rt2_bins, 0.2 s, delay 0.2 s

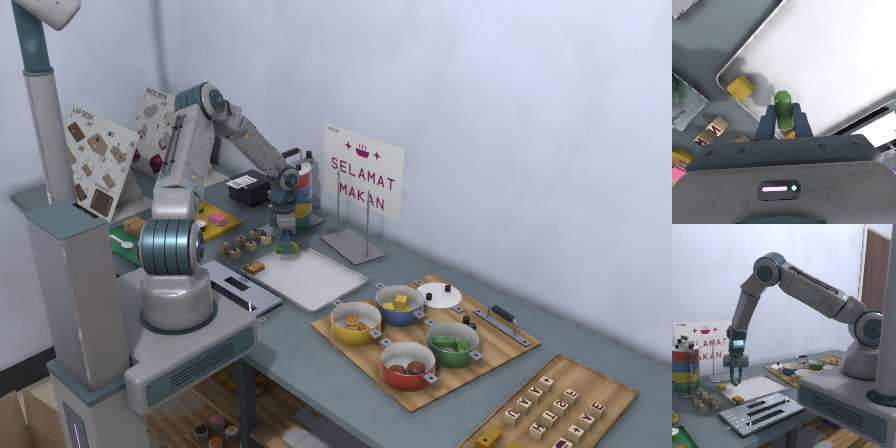R 564 210 62, 1 0 -100, -58 -81 -1, 23. Base. Camera -634 -1107 1091, 64 60 -47, 69 -73 1

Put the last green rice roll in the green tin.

0 126 92 139 128 129 136 202 128 128 128
